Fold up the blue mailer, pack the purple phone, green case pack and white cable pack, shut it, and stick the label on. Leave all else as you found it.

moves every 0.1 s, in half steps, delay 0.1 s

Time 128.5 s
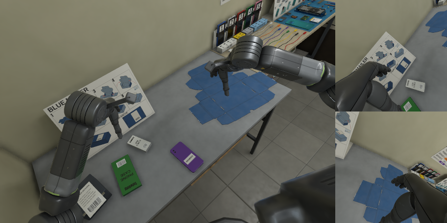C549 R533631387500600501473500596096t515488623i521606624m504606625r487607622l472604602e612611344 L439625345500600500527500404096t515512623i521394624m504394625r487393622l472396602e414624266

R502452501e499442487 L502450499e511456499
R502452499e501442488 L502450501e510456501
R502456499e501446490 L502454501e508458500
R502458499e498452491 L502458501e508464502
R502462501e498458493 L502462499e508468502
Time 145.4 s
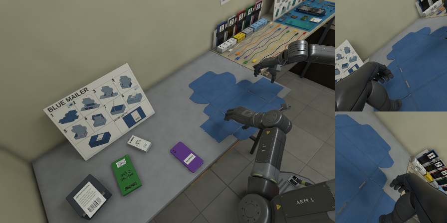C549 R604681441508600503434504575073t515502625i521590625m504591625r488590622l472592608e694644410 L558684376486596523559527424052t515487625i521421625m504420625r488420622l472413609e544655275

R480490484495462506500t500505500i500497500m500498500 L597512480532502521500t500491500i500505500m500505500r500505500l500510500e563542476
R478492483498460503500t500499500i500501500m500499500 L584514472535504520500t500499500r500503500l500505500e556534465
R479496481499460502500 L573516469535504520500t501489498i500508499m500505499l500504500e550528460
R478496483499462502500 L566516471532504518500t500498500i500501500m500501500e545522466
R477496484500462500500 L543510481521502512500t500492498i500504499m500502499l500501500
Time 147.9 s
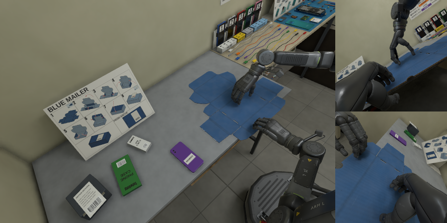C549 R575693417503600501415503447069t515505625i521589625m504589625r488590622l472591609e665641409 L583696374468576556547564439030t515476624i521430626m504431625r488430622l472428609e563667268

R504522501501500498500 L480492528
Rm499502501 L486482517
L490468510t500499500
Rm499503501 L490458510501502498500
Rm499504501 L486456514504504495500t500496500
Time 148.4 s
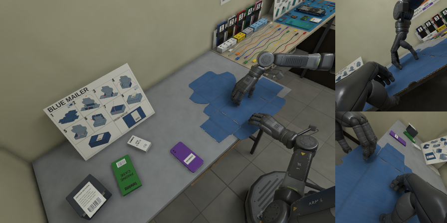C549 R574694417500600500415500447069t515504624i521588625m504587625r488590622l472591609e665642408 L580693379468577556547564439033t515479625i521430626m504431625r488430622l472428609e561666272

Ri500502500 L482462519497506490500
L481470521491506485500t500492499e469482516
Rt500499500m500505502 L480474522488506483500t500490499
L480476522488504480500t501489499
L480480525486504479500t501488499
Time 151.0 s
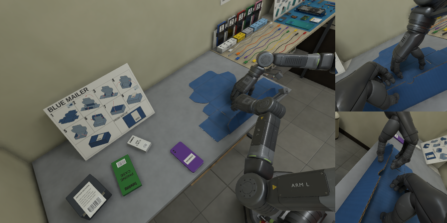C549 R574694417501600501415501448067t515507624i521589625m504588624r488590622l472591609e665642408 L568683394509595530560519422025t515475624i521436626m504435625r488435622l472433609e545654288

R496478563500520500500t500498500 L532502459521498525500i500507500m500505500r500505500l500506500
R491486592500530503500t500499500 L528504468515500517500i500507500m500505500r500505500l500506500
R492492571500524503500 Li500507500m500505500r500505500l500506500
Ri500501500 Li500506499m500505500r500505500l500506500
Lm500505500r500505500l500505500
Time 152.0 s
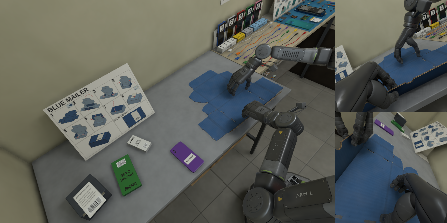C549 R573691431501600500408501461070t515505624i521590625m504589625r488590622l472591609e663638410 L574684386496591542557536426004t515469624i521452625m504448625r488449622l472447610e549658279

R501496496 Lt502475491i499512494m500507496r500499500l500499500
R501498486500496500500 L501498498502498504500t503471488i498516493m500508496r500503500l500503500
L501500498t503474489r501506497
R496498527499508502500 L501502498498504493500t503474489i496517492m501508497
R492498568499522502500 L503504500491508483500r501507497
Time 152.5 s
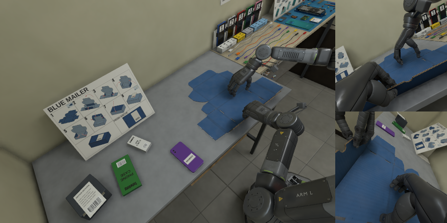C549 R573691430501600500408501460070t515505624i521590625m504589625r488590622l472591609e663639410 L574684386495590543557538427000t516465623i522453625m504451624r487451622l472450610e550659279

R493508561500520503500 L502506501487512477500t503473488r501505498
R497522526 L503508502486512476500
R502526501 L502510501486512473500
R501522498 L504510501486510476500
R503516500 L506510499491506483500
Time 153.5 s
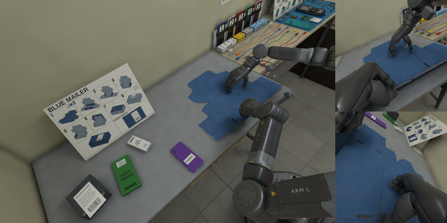C549 R571694439499600501405499470071t515503624i521590625m504588625r488590622l472591609e658637410 L574682388525594524554507416000t516466624i521454624m505453624r488454621l472451610e541651285

L482454526482500483500t503471487m500504498r500502499e479462549
Rt500503500m499504501 L480456528482500483500
Rt500503501i499499501 L479458529481500485500
L477462533481500485500
Rt500503501m499504502 L474462536483500486500
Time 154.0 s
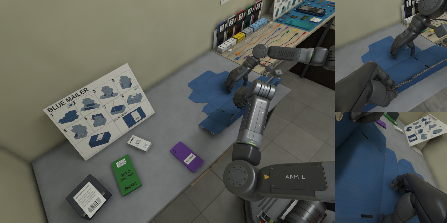C549 R571694439499600501405499470071t515503624i521590625m504588625r488590622l472591609e658637410 L570671393537592509554486417000t516466624i521453624m504453624r487454621l472451610e536642297

L472464539481500485500
Rt500503500 L465464547478500483500
L459466554475500480500
Rm500504501 L463474550478498483500
Rt500504500i501500499 L472482539484498488500
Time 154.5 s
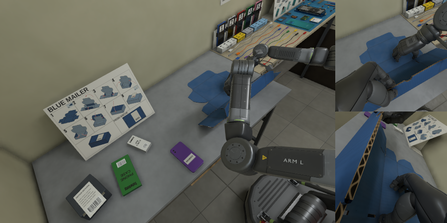C549 R571694439499600501405499470070t515504625i520589626m504589626r488590622l472591609e658637410 L562663403550586492550464421000t516465623i521453625m504453624r487455621l472451610e536633312

L485492522492500494500
hold
Rm499504500 Lt502472488i498518491m501505497r501501500
hold
hold
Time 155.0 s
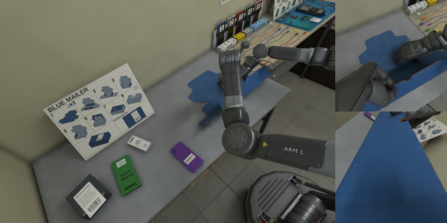C549 R571694439499600501405499470070t515504624i521589625m504589625r488590622l472591609e658637410 L559660407556582486547455424000t516465623i521452625m504453624r488455621l472451610e538629319

Rm499504501 L508506493505498504500
L519512479511498509500
R505516497498500499500 L526518467516500512500
L530518462517500514500
L531520464517500514500
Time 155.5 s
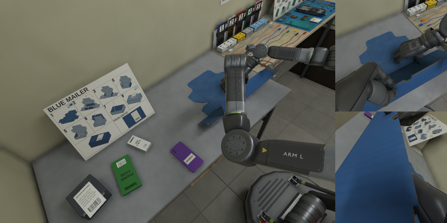C549 R571694439499600501405499470070t515504624i521589625m504590625r488590622l472591609e658637410 L561662404552585491550462422000t516464623i520452625m505453624r488454621l472451610e537632314

L530524465517500514500
L529526467517500514500
L526526467516500512500
R504496498 L521520473513500510500e497516462
R504466498t500504500 L512512484
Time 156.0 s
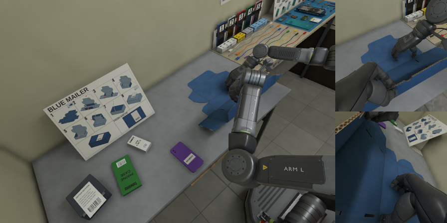C549 R571694439499600500405499470070t515504624i521589625m504590625r488590622l472591609e658637410 L567667396541591504553480418000t516464623i520452625m505452624r488454621l472451610e536639302

R503444505498510499500m500503501 L511516486506500505500
R504438514498524499500t500498500m501498499 L524536470511500509500
R508448516495534496500t500497500m501496499 L531550461516500512500
R507454521495538496500 L527550463514500511500
R505454522495540496500 L526538467509500507500
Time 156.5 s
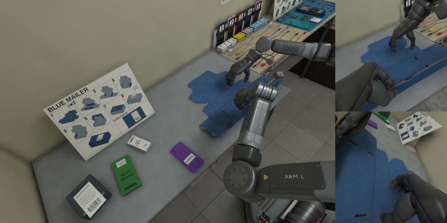C549 R572684441501600499402501482069t515506624i521589625m504591625r488590622l472591609e663635413 L572675391534593512554491416000t516464623i520452625m505453624r488454621l472451610e537644293

R504458524497540498500 L527522466505500504500
R505460522497538498500 L533510462502498501500
R505464522497538498500 L534504461
R507470521495538496500 L535504459500498500500
R505478522495540496500e504486508 L532504459e505508478
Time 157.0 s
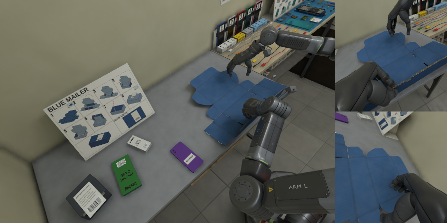C549 R573674447502600494401503516069t515505624i521589625m504589625r488590622l472591609e666632415 L578681383530594517555497417000t516465623i520452625m505453624r488454621l472451610e540649285

R505486522497540498500 L526504467
R505492522497540498500
R505500522497538498500
R505504522495538496500
R504506521495538496500
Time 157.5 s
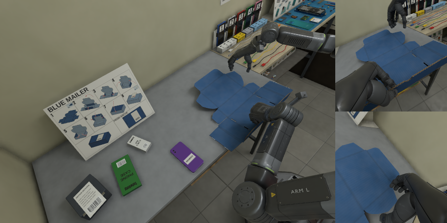C549 R574671453502599490412507547069t515505624i521589625m504589625r488590622l472591609e666630416 L583681377530594517555498417000t516465623i520452625m505453624r488454621l472451610e541651282

R505508519497540498500
R507510521497540498500
R507510521497538498500 Lr500501500
R505506517497528498500
R502502507498514499500
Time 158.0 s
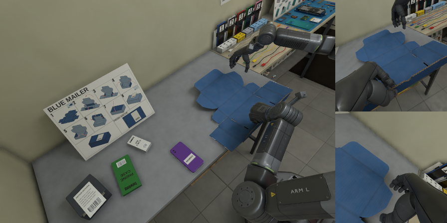C549 R575674458501599486433511573069t515505624i521589625m504589625r488590622l472591609e663630415 L583681377530594517555497417000t516465623i520452625m505453624r488454621l472451610e541651282

hold
hold
L502500497502500501500
L503504492505502504500
L504510488506506505500
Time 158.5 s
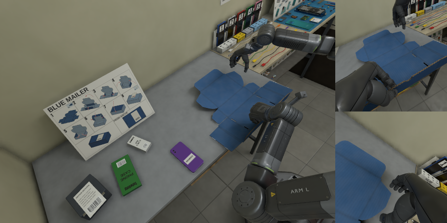C549 R575675459500599485438512577069t515505624i521589625m504589625r488590622l472591609e662630415 L583681377530594517555498417000t516465623i520452625m505453624r488454622l472451610e541651282

L503508490505506504500
hold
hold
hold
L501498498t501485495i500509496m500503499
L501494498t500499500i500499500m500501500r500500501
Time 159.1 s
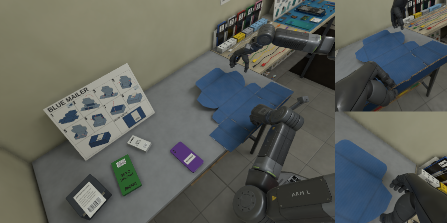C549 R575675459500599485438512577069t515505624i521589625m504589625r488590622l472591609e662630415 L583683376528594519553502415000t516465624i520452625m505453624r488454622l472451610e541651279

Lt500501500m500499500r500499500l500499500
L501492498t500501499i499499500m500498499r500498500l500498500
L501494498t500501499i500498500m500497500r500497499l500497500
L498486499t500501499i500497500m500497500r500496500l500496500
L491456493t499507500i500486500m500488501r500491500l500490500
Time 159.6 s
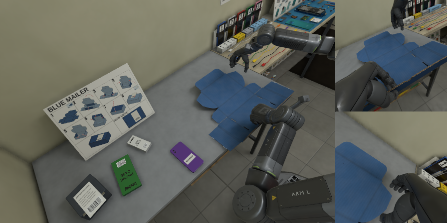C549 R575675459500599485438512577069t515505624i521589625m504589625r488590622l472591609e662630415 L584682376528594519553502415003t516468623i520450625m505450624r488452622l472449610e541651279

L477424484t499512501i500483501m500484501r500482500l499482500
L453422465t499516501i500480501m499480501r500477501l499479500
L430446450t500517501i500482500m499481501r500479500l500480500e450436435
L414470442500498500500t500518500i501481499m499481500r500480500l499480500
L406488445499496502500t500515500i501484500m499484500l501484499
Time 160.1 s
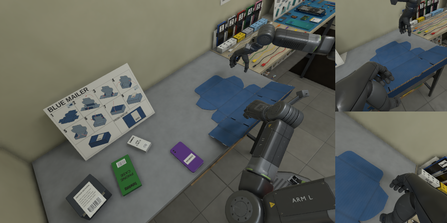C549 R575675459500599485438512577069t515505624i521589625m504589625r488590622l472591609e662630415 L573668368528594519553502415048t515487625i520424626m505425626r488425622l472422610e533643274

L402510463496492505500t500508500m500489500r500489500
R503498500 L402528481494488508500t500501500l502496499
L404542495495486509500m500498500
L409552502495486509500l500499500
L426566513495488506500
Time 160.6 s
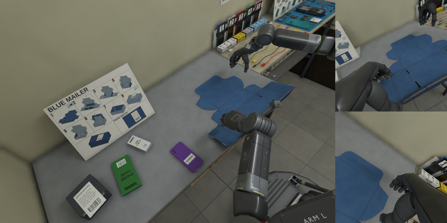C549 R575675459500599485438512577069t515505624i521589625m504589625r488590622l472591609e662630415 L548674362522596518560502420070t515496624i521411626m504411626r488411622l473410609e529631258

L447578522
L473572517e510524516
L491556508e509518507
L502540501e509514502
L504536498e509516502
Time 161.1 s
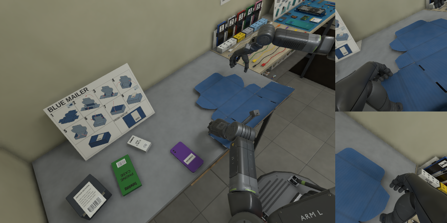C549 R575675459500599485438512577069t515505624i521589625m504589625r488590622l472591609e662630415 L538690365520597517563501422070t515496624i521411626m504411625r488411622l472408608e531635260

L503532500
L503528500
L504528498r499498500
L505526497497500498500r499497500
Lt500499500m500498500r499496500
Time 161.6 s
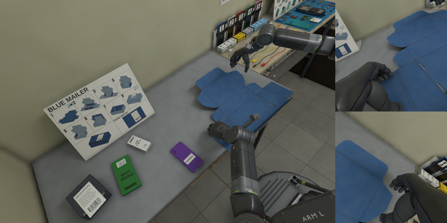C549 R576674459500599485438512577069t515505624i521589625m504589625r488590622l472591609e662630415 L538693366518597519563504423070t515496624i521411626m504412625r488413621l472408608e532638260

hold
Lr499495501
R487514507 Lm499497501
R465538521501502498500 Lr499495501
R454566525 Lr498494501
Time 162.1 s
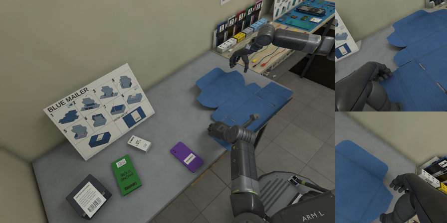C549 R574676460500599485438512577069t515505624i521589625m504589625r488590622l472591609e661630415 L538693366517597519563504422070t515496624i521411626m504411625r488412621l472408608e532638260

R467584519 L502526497
R492576501
R516544480500500500500 Lm500497501r499493501
R526494470499500502500 Lt501499501
R530446472498502506500t500499500e570510525
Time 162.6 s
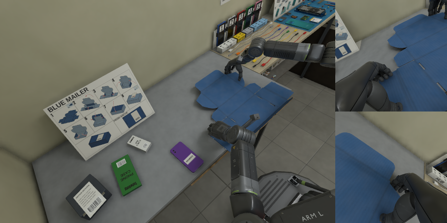C549 R571690460501599485438512578069t515505624i521589625m504589625r488590622l472591609e652632410 L538693366517597519563504422070t515496624i521411626m504411625r488412621l472408608e532638260

R527414476497502510500 Lr498492501
R531410468494500511500
R535414459493500512500i499498501
R540420453493502512500 Lt501498500m499500500r499496500
R546430445493502515500 Lt501494500i500502500m500502500r499498500
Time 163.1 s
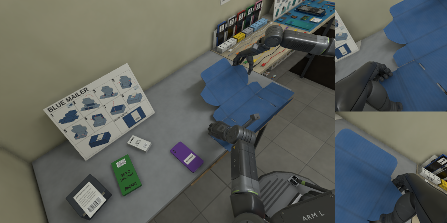C549 R579670451491598483438509578071t515504624i521592625m504589625r488590622l472591609e670634415 L538693366517597519563504422070t514495625i521411626m504410625r488411622l472408608e532638260

R553440437492500517500i500496501 Lt501490500i500504500m500503500
R558452431492500517500 Lt501490500
R560462425494500513500i500495500 Lt502492500i500501500m500502500
R560476425498494509500i500494500 Lt502494500r499499500
R561488426502484507500e583498492 Lt502496500m499501500
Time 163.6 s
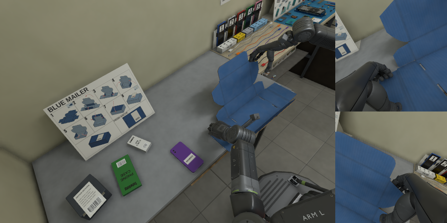C549 R592657435478595479438503579071t515504624i521590625m504589625r488590622l472591609e689637415 L539693366518597518563503422068t513495624i521414626m505410625r489411621l472408608e532638260

R559496432503474505500 Lt502497500i500498499
R557504441503466505500 Lt502497501i500498500
R555512447502462504500 Lt502498501
R553522450502460504500 Li500499500
R549528452503460505500
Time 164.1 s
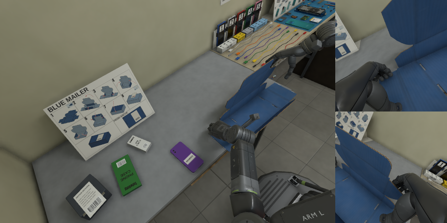C549 R607657419479595477421497561070t515504624i521589625m504589625r488590622l472591609e710636412 L538693366518597518562503422070t513496624i521412626m505411625r489411621l472408608e532638260

R547534453503460505500
R546540455502460504500i501498500 Lt502499500i500499500
R542546460501462506500
R536550467501464506500
R531550474502468504500i500499500
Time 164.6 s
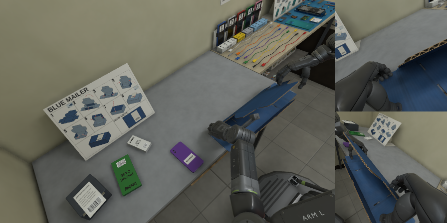C549 R619666407482595473406491532070t515504624i522588625m504589625r488590622l472591609e727630407 L538693366518597518562503422070t513496624i521411625m505411625r489411621l472408608e532638260

R519538482500478503500
Ri499500500
R500506500498496499500
hold
hold
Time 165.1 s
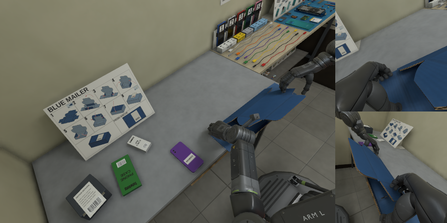C549 R623672404484594471402489519070t515504624i521589625m504589625r488590622l472591609e731628405 L538693366518597518562503422070t513496624i521411625m505411625r489411621l472408608e532638260

R483478515500512497500t500498500i500501500m500502500r500502500l500502499
R466454529499524494500i500502500
R455442541499534494500
R452448541498536493500i500502500
R450458544498538493500
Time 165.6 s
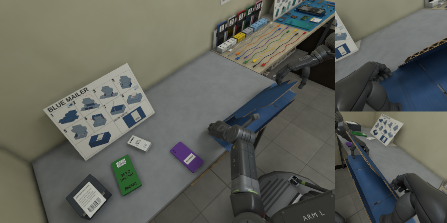C549 R617665410482595474407492535074t515503624i521591625m504591625r488591622l473590609e727630407 L538694366518597518562503422070t513496624i521411625m505411625r489411621l472408608e532638260

R448466546498538493500
R446472549497540495500
R445476550497538495500i500500501
R440484552497538495500
R439490554497536495500i500499500
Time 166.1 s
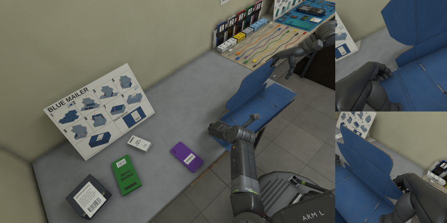C549 R605657421479595477422498563075t515502624i521593626m504591625r488592622l473590609e711635412 L538694366518597518563503422070t513496624i521411625m505411625r489411621l472408608e532638260

R440498557495532493500
R441506561495526493500
R443516562497516495500
R452520564497506498500
R486514576498500499500
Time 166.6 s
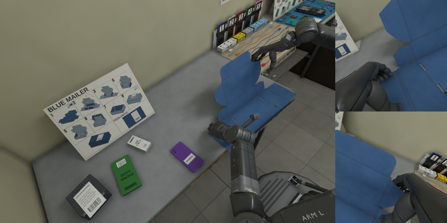C549 R591658436479595477438505578074t515502624i521591625m504591625r488592622l473590609e692637415 L538694366518597518562503422070t513496624i521411625m505411625r489412621l472408608e532638260

R526504587
R562494583
R581488562503496500500
R587490513506490499500e587480497
R580498461508482496500
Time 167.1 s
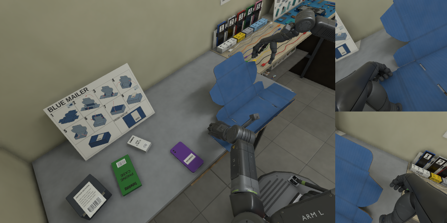C549 R602658453479595477436505577074t515502624i521591625m504591625r488592622l473590609e695633417 L538694366518597518562503422070t513496624i521411625m505411625r489412621l472408608e532638260

R568506424511476496500
R558508408511474496500
R546512401510472497500
R531516397508472496500
R503524397509472495500
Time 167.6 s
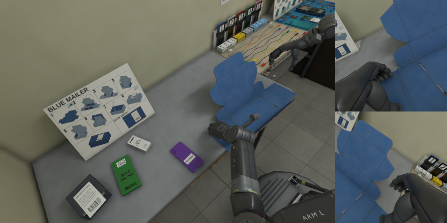C549 R618660433486597483422500563074t515502624i521591625m504591625r488592622l473590609e717630412 L538694366518597518562503422070t513496624i521411625m505411625r489412621l472408608e532638260

R474528398510474497500
R454532400510474497500
R449532400510476497500
R446532404510476497500
R448532405508476499500
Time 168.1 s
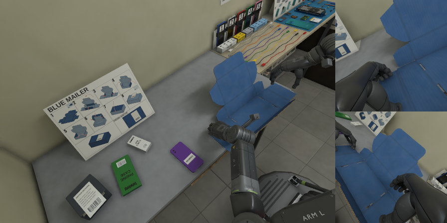C549 R611667408491599489410497544074t515502624i521591625m504591625r488592622l473590609e715637409 L538694366518597518562503422070t513496624i521411625m505411625r489411621l472408608e532638260

R448534405508476499500
R453532409508478499500
R468520441506486499500
R486508476503494500500
hold
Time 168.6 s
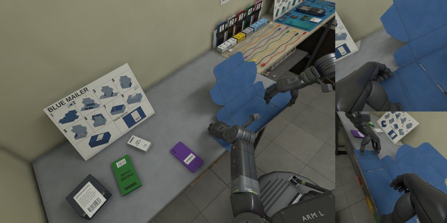C549 R601673389493600495404495529074t515502624i521591625m504591625r488592622l473590609e701648406 L538694366518597519562503422070t513496624i521411625m505411625r489411621l472408608e532638260

hold
R498500503
hold
hold
R493502505
hold
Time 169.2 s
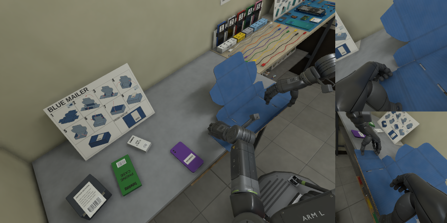C549 R601673389493600495404495529074t515502624i521591625m504591625r488592622l473590609e701648405 L538694366518597519562503422070t513496624i521411625m505411625r489411621l472408608e532638260

R493502505
hold
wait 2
L499500502500500500500
hold
R499500502
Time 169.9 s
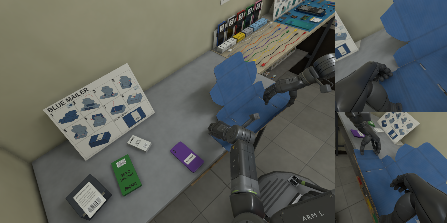C549 R601674389493600495404495529074t515502624i521591625m504591625r488592622l473590609e700648405 L539693366518597518562503422070t514495624i521411625m504410625r488411621l472408608e532638260

L500502500
Lm500499500
L500498500500500500500
hold
hold
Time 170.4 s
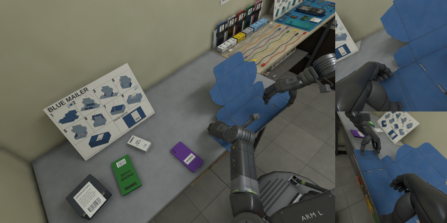C549 R600674390493600495404495529074t515502624i521591625m504591625r488592622l473590609e700648405 L538693366517597519562504422069t515495624i521411625m504411625r488411621l472408608e532638260

L502498501
R503500500t500502500i500499500m500498500r500498500l499502500
R508516493500502500500t501504500m500499500 Lt500501500r500499500
R514538483500506500500t500501500m500499500r500499500 Lt500502500i500498500m500498500r500498500l500499500
R514560483i500498500m500499500 Lt500503500l500498499
R507572491t500499500 Li500498500
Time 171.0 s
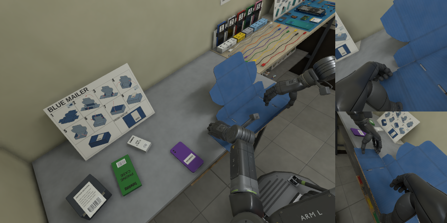C549 R602677388493600495405495530071t515505624i521591625m504590625r488590622l472592608e702649404 L538693366518597519562504422070t515495624i521411625m504411625r487410621l472408608e532638260

R495574509i500499500
R485566522
R485556522
R494544511
R499528502t500501500 L497484508499502494500
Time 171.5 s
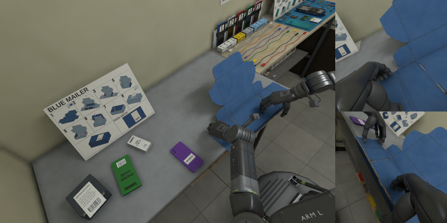C549 R600694390493600495405495531071t515504624i521589625m504589625r488590622l472592608e704653399 L538693366518597519562504422073t515497624i521409626m504409625r487409621l473410609e532638260

L491468518500504490500
Rm500502502 L479466539504506482500
Rm500502503 L474480556510504475500
Rm500503503 L468490566512500469500
L469492568512498469500
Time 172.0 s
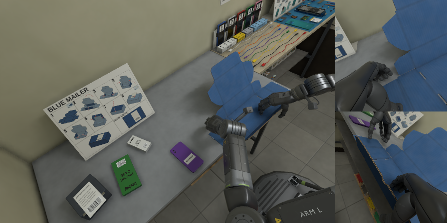C549 R599695390490599497405492531069t515504624i521589625m504588623r488590622l472592608e705654398 L536688372529594520560499420074t515498624i521409626m504409625r487409621l473410609e529635264

Rm500504504 L490498554509500479500
Rm500505504 L521504537506500489500
L545508523
R506520499m500506503 L550504517
Rm500507503 L544494499497500508500
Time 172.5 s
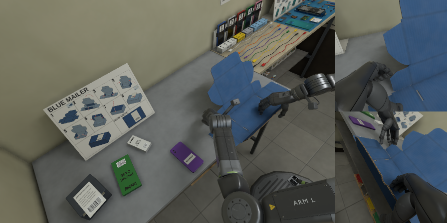C549 R599695390490599497405491531069t515504624i521589625m504587625r488590622l472592608e705654398 L537688384543586526560495420074t515498624i521409626m504409625r487409621l473410609e530638273

Rm500507503 L535482479492500514500
Rm500508503 L529482470492500519500
L529490477497500520500
Rm500509503 L528496484498500522500i500501500
Rm500510503 L528496487498502522500e504506495
